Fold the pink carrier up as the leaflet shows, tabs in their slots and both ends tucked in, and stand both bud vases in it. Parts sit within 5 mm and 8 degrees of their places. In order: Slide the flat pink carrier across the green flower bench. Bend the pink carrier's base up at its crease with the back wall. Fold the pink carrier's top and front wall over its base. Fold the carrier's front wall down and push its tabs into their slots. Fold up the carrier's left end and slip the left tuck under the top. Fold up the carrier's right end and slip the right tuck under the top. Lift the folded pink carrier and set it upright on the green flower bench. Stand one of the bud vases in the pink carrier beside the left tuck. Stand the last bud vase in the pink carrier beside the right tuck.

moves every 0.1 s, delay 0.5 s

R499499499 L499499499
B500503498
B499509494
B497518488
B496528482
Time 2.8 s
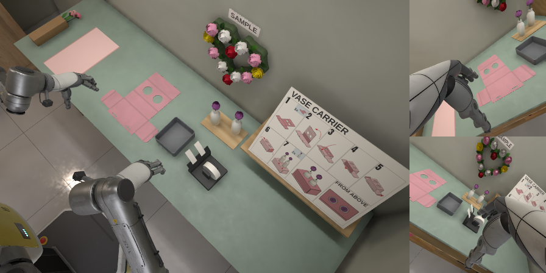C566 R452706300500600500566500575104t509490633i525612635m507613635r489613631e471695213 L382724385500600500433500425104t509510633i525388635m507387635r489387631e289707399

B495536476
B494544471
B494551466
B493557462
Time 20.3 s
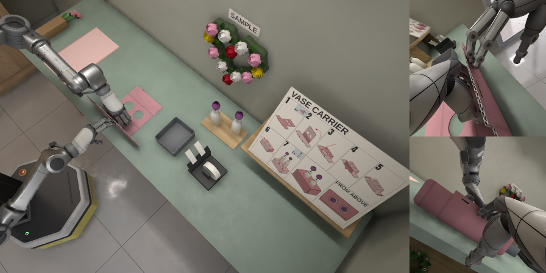C566 R390770372545575548551434555100t509493633i525608636m506611635r489610631e304764264 L400779391496600494427501568066t512491633i525409635m506409635r489407631e309708451

R475501474m500500499e478501475 Lm499497502
R477496475e483499475 L497501501
R490486484498499502500e505495479 L495487509m499498501
R504475493497500504500m500500501e529491486 L491472516
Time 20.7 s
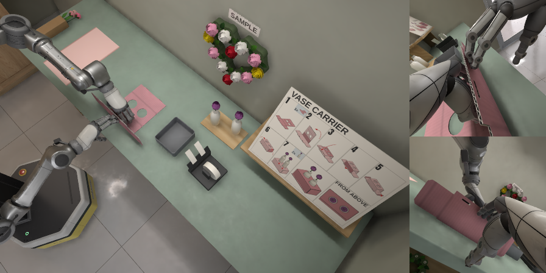C566 R393770375545575548551434555101t509493633i525610635m506611635r489610631e307764268 L403778395496600494427501568066t512490633i525409635m507407636r489407631e310707451

R511467499496500504500m500499500e544487491 L482468516m500503499
R511466501495500504500m500498500e545486495 L471475511m501504498
R507477501m500499500 L462483507501500502500
L456489503
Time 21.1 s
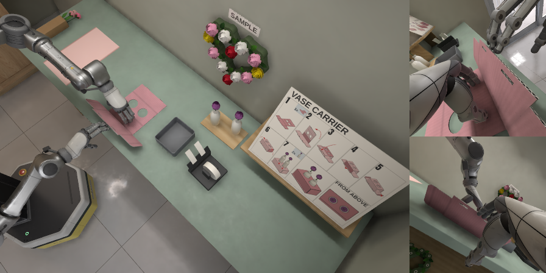C566 R384769365544576548551435555101t509493633i525609635m507610635r489610631e299764259 L402778395496600494426501568068t512490633i525409635m506404637r489407631e310707451

R499498499 L453492502
L453492502501500502500
L453494502
L457495501
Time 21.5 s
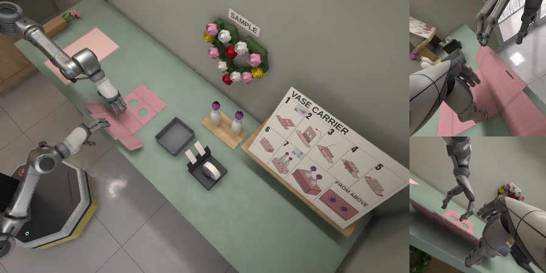C566 R388757365540581544555441559101t509493633i525610635m507609635r489610631e313760255 L394767401496600495426500567066t512490633i525409635m506407636r489407631e303700460

L472496500
hold
hold
hold
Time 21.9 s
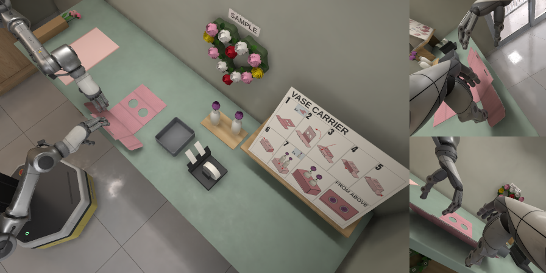C566 R388756365540581543555441559101t509493633i525610635m507610635r489610631e316759255 L374763402494600497426498567065t512490633i525409635m507408635r489407631e290698470

L499499499i500499500
Lt502490502i501489499m500496501r500499500
Lt506465501i502470494m500480501r499489500
Lt511438491i503455484m499454494r497465495
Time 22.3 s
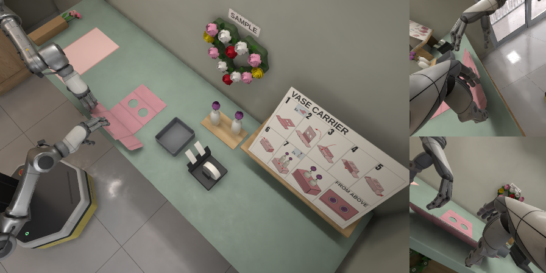C566 R388756365540581543555441559101t509493633i525610635m507610635r489610631e316759255 L365762403493600497426497567065t512490633i525409635m507408635r489407631e281697474

Lt516422470i503455475m498444484r495455488
Lt513439467i502473481m498456480r494453476
Lt507468478i501487489m499477485r495471480
Lt502491492i500492492m500489490
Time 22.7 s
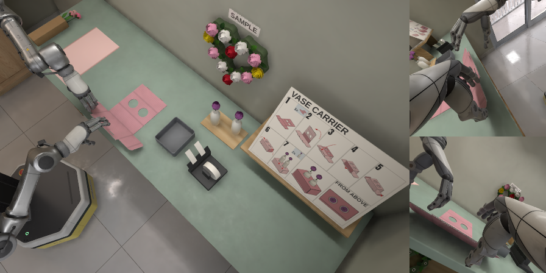C566 R388756365540581543555441559101t509493633i525610635m507610635r489610631e316759255 L365762403493600497426497567065t513485635i525401635m507405636r489407631e281697474

Lt501495495m500493493r499495495
Lm500495495
Rr500499500
Rt500499500i500501500m500501500r499480499
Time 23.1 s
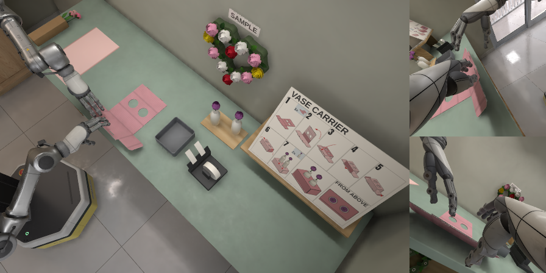C566 R388756365540581543555441559101t509493633i525610635m507610635r489610631e316759255 L365762403493600497426497567038t529403609i529352611m505344619r483352614e281697474

Rt500498500i501502500m500502500r499447483
Rt500498500i501502500m500503500r500439456
Rt500498500r501460443
Rr502487460
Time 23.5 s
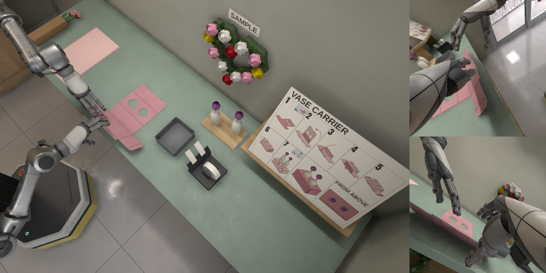C566 R388756365540581543555441559101t509493633i525610635m507610635r489610631e316759255 L365762403493600497426497567039t530396602i529346605m505335610r481343606e281697474

hold
Rr500500496
R501497501t500502500i500497500m500498500 L498503499500499501500
R510487513498500502500t501505501i500493500m500494500r500500499 L495521497500492501500
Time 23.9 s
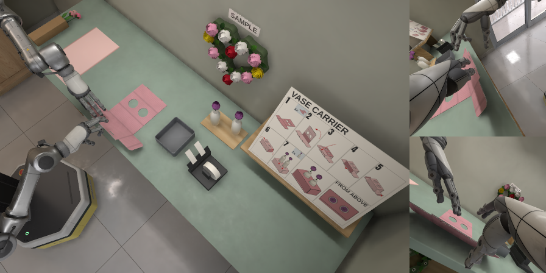C566 R388756365540581543555441559104t509490633i526612635m507612635r488548600e316759255 L365762403493600497426497567039t530395601i529346605m505334610r481343605e281697474

R519476527496500504500t501508501i500491500m500491500 L492538496501486500500
R523469534495500505500t502510501i500490500m500490500 L492538496501489499500
R523468534495500505500i500490500m500490500 L493529495
R523467533495500505500i500490500m500489500 L494523495t500501501
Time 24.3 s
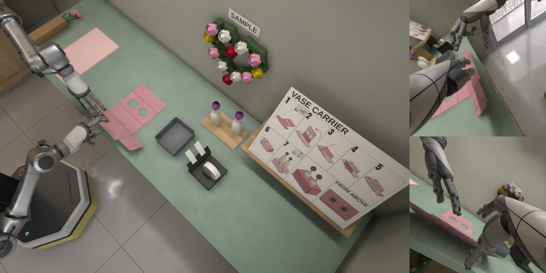C566 R388756365540581543555441559104t509490633i526612635m507612635r489543572e316759255 L365762403493600497426497567039t530395601i529346605m505334610r481343605e281697474

R523469533494501505500t501503498i500490500m500489500 L495521494t500501500
R523479535494501505500t501506499i500490500m500489500 L497520496500500500500
R523491537494500506500t501509500i500489500m500489500 L498517498
R524501539493500506500t502510500i500495500m500494500 L498510499
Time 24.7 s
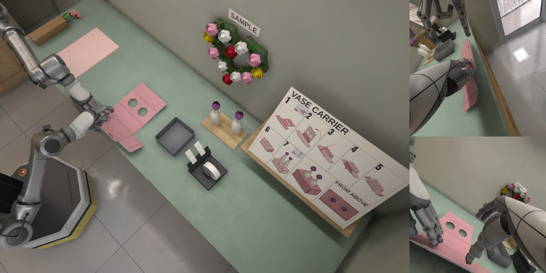C566 R396746376535585539558448562084t510500636i526600635m507602635r489543571e330754265 L362776401493600496417496556039t530395601i529346605m505334610r481343606e277708472

R523508541492500507500t502511500i500495500m500495500e526464540 Lt500499500r500499498
R523511541492500507500t502511500m500496500e528456538 Lm500504505
R525511540492500507500t500503500i500497500m500497500e526450539 Lm500505506
R525511540493500507500t500512499i499492499m500492498r500501498e516452547 L499502499r500502502
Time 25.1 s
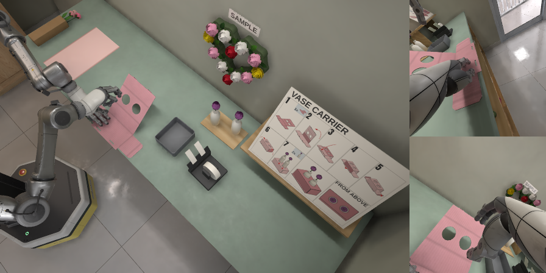C566 R406737391528591530562459566065t511506633i526587635m507588635r489543571e348742283 L361785400493600496417496556040t530396601i529346605m505333608r481343605e276715469

R523509538494501507500t500501500i500499500m500499500r500501500e505457554 Lm499506507
R513505524496501504500t500502500i500500501m500499500r500500501 Lm499507508
Rt500498501i501504501m500504501 Lm499507508r500501502
R501500497501500499500i500502500 Lm499508509
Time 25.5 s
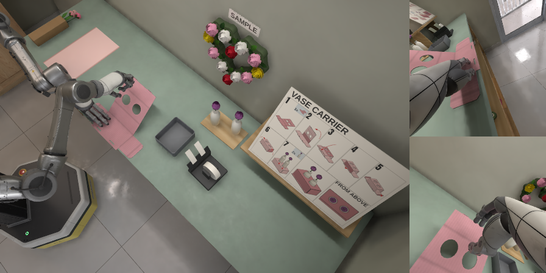C566 R416741409517597518566475571045t513519634i526580635m507581635r489543571e359727301 L361786400495600495417498556041t530395601i529346605m505331606r481342603e274717468

hold
R500503498 Lm499508509
R497520500 Lm500508509
R493534499 Lm500509509
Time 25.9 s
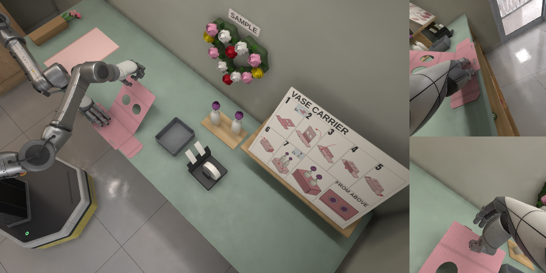C566 R423744422509599509568488572039t514522634i525578636m507578635r489544571e363709320 L361786400495600495417499556040t531395601i529346605m505332607r481343604e274717468

R485515488 Lm500509510r500501501
R478486477
R474471471 Lm499510511r499500500
R472471470 Lr499501500
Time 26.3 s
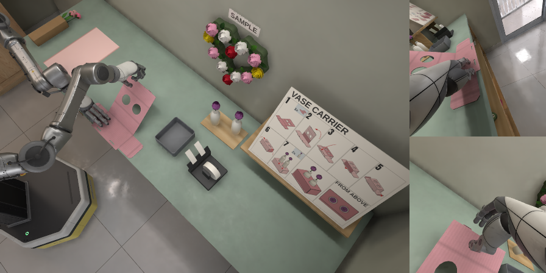C566 R423746422510599510568486572041t514522634i525580635m507580635r489544572e363710319 L361786400496600495417499556040t531395601i529346605m504333608r481343605e274717468

R471474469e506506471
R471477468i500499500 Lm500510511r501500500
R470481467
R468486466 Lm500511511
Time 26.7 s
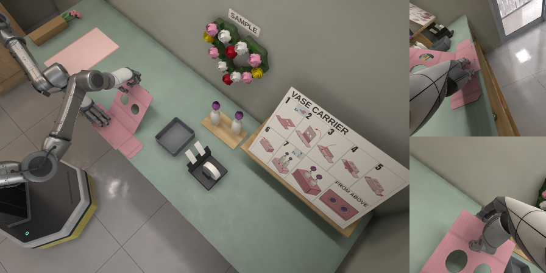C566 R416748416510599511568485572042t514522634i525580635m507580635r489544572e361717313 L361786400496600495417499556039t531395601i529346605m505333608r481343605e274717468

R467490464i500498500 Lm500510510
R467494464i500499500m500499500 Lm500510510
R466499464500499500500 Lm500511511
R466503463
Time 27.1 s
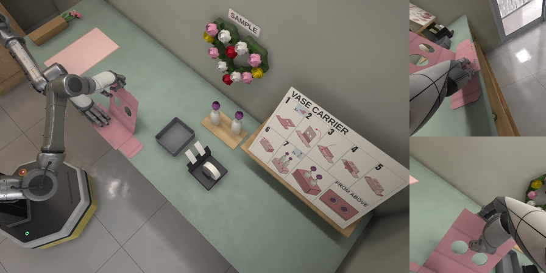C566 R404738403510599511568485572042t514522634i525580635m507580635r489544572e363722300 L361786400496600495417500556039t531395601i529346605m505333609r481344605e274717468

R467509464500500500500
R468514466500500500500i500499500e483517468
R469520467500500500500e480518466 Lm500511511
R471525469501500499500e475520465
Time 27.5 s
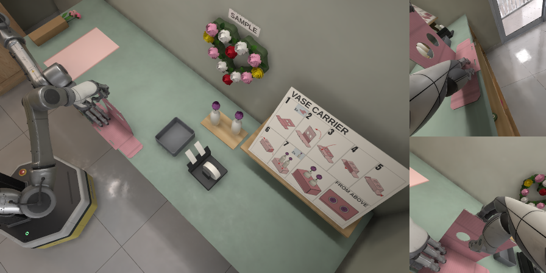C566 R391735388511599511568485572042t514522634i526580636m507580635r489544572e361728288 L361786399496600494417500556039t531395601i529346605m505333609r481344605e274717468

R473531472501500499500 Lm500512512r499500500
R476535475501500499500i500498500m500498500
R480539479502500498500 Lr497499499
R484542483503500498500
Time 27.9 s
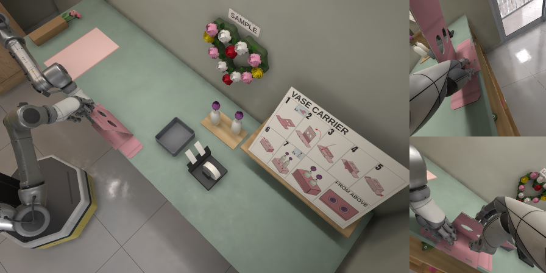C566 R377739374512598513567482572042t514522634i526580636m507580635r489544572e354737274 L361786399496600495417500556039t531395601i529346605m505334609r481344605e274717468

R492545491502500498500 Lm502513513
R499544499502500498500i500501500m500497500 Lr497499498
R501530502m500497500e488504494 Lr498499498
R501513500e499500497 Li501499499m500516516r498501500
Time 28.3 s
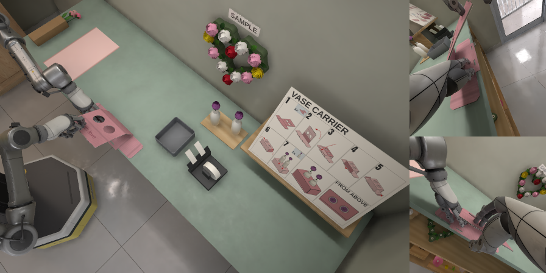C566 R367753362514598515567479571042t514522634i526580636m507581636r489544572e342745259 L361786399496600495417500556039t531395601i529346605m503333609r483344606e274717468

R501504499m500500499e502499500 Lr499503503
Rm500501500e501500501 Li501498498m499518518r499502502
Li501497497r499502502
Lm498519518
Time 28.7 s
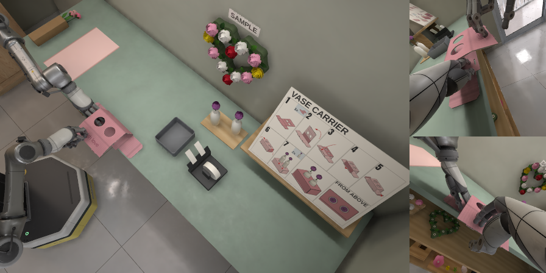C566 R364770360518597519566474570041t514522634i525579636m507579636r489544572e327752249 L361786400496600494417500556040t531395601i528347607m506331606r481341602e273717468

R501503500500500500500m500501500 Li501498497m498519518r500502503
R502508501502499498500 Lm498520519r500505506
R503514501505499495500i500499500 Li501498497r500503504
R503517502507500493500 Lm497521519r500503504
R503517503507500493500 Lm496521519r500503504
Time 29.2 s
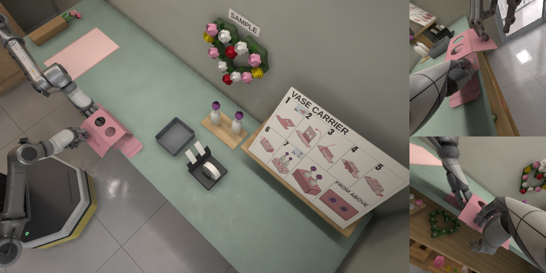C566 R364771360518596519566474570041t514522634i526580636m507579635r489544572e326752248 L361786400497600494417501556040t531395601i529345605m506332607r480342603e273717468

R503511502504500496500 Lm496521519
Ri501502500 Lm496521519
Ri501503500 Lm495522519
R501502500500500500500
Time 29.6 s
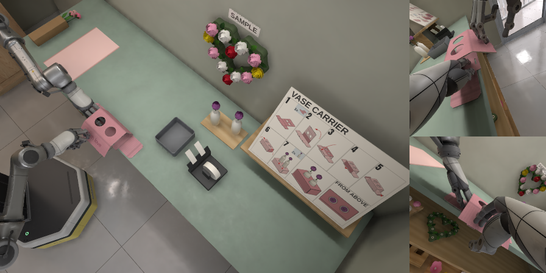C566 R365774361523594525564466569041t514522634i525579635m507580635r489544572e323753246 L361786400497600493417501556040t531395601i529346606m507332608r481343604e273717468

Lm495522519
R501501500i500503501 Lm494522519
hold
R501498499499500502500t500498500i500505501m500502500
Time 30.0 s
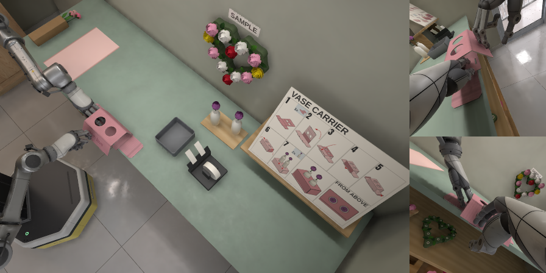C566 R366777362527591530562460567040t514522634i526578635m507579635r489544572e316756245 L361786400497600493417501556040t531395601i529345604m507333609r481344605e273717468

R500489496494500506500t499494500i501509500m500506500 Lm494523520
R500481495489499510500t499491500i501514500m500509500
R502477498487498511500t498489500i500518499m500510500 Lr500501501
R504476503487499512500t498490500i500518499m500509500 L498505502503500504500i500501501m495520517r500499498
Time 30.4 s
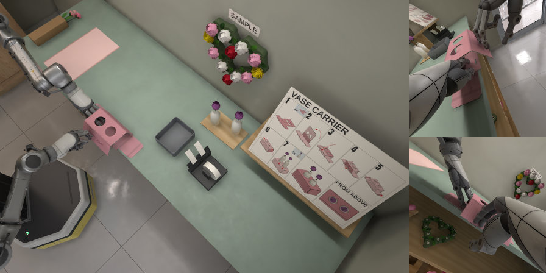C566 R366778362528591530562459567041t514522634i526579635m507580635r489544572e316756245 L361786400497600493417501556040t531395601i529345604m506334609r481344606e273717468

R507477508486500512500i499515499 L498507504502501503500i499501502m496519515r500498498
R511479513486500512500e547478536 L499508506501502503500i499501502
R515482517487499511500i500504500 L499509506501502502500m497517514
R518486520488499510500i500501500 L499509506501502502500i500501501m497516514
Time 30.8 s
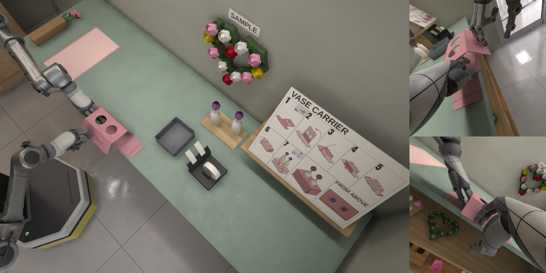C566 R365773360518596521565472571056t513515634i526588635m507587635r489544572e323753246 L362785399497600493418501557039t531395601i530343602m504336613r481346608e274717468

R519491522491500508500i501500500 L499509505501502502500m498516513
R521496523494500505500i500499500 L499508505501502503500m498515513
R521500523497500502500i500499500 Lm498514512
R520502523 L498506502502500504500
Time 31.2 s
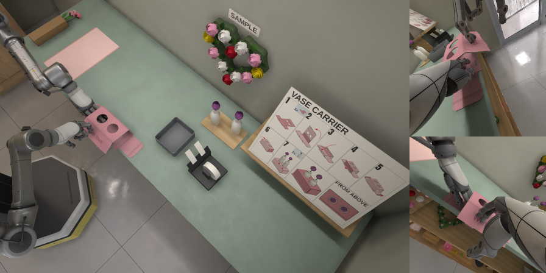C566 R368764362502600503567497574075t511507634i525602635m507594635r489544572e342745257 L362786400499600492420504559038t531395601i529344604m503338614r480344606e274716469

R520503522501500499500i500502500 Lm498513512
R518503519502500498500i501505500 Lm498513512
R510503510m500502500 Li501499499m498513512
Ri501503500 Lm498513512
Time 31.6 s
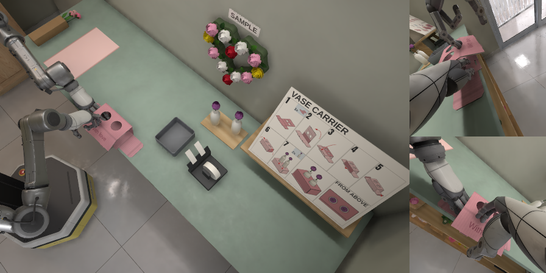C566 R376762372492599491566513574073t511507634i526597635m507594635r489544572e353737272 L363787401502600490422508563038t531395601i529345605m503337613r480344606e273715469

R500500499i500498500m500506501 Lm498512512
Ri500497500m500507501 Lm498512511
R500500499500500499500m500507501
R499500501496500495500m500508501 Lm499512511
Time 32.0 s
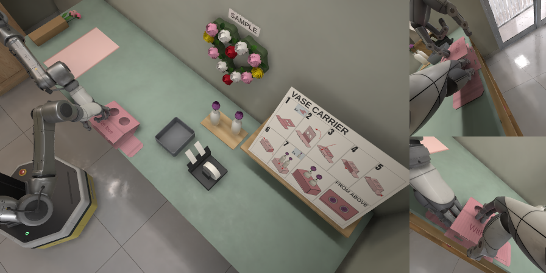C566 R383763380493599491566512574071t511507634i526597635m507591635r489544572e356734281 L363787401502599490422508563038t531395601i529345605m504336612r480344606e273715470

R498500502492500491500 Lm499511511
R497499502491500489500 Lm499511510
R496499501492500491500
R498499500495500495500t500503500i500497500m500499500r500500499 Lm498511510
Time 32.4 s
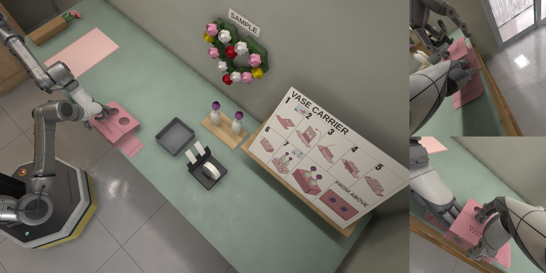C566 R384763381493599492566511574070t511507634i526595635m507591635r489544572e356734282 L363787401502600490422508563039t531395601i529345604m504336612r480344606e273715470

Rt500513499i499493500m500493499r500500497 L498504500m498510510
Rt501522498i499488500m500488499r500500497
Rt501521498i499488500m500488499r500500497 Lm499510510
Rt500512498i500490499m500490499r500500497 L498504500
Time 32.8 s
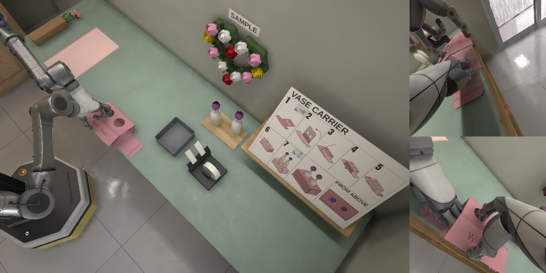C566 R383763381506598481567510573074t511507634i526595635m507599636r489544572e357733286 L363788401502599490422508563039t531395601i529345604m505335611r480344606e273715470

Rt499504499i500492499m500492499r500500497
Rt499500500m500494500r500500497
Rt499498501i500497500m500497500r500501497 Lm499510510
Rm500498500
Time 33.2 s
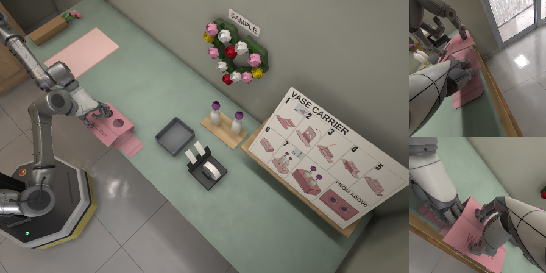C566 R383763381509597478568510573050t514522634i525585635m507590635r489544569e358732288 L363788401502600490422507563039t531395601i529345604m504335611r480344606e273715470

Rr500501499
Ri500499500r500500501
R501500500501500502500t500499500r500500502
R503500502502499506500r500499503 Lm499509510
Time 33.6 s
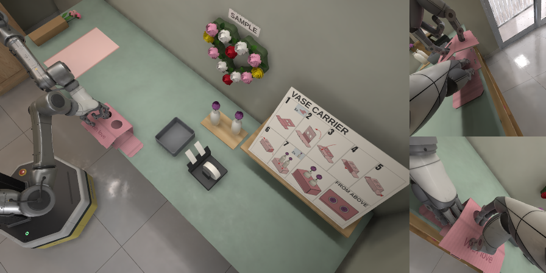C566 R383763381508597478568510573038t515526633i525578635m507582635r489544565e358732288 L363788401502600490422507563039t531395601i529345604m505335611r480344606e273715470

R504500502503499508500t497485500i500517500m500513500r500499503
R504500500505500508500t499495501i500506501m500502501r500499506
R503501498505501508500t499493500i500506500m500503501 Lm498508509
R502502497504501509500t499495500i500502500m500501501
R500503497503501508500t498490499i500508500m500508500e501499497 Lm498509510
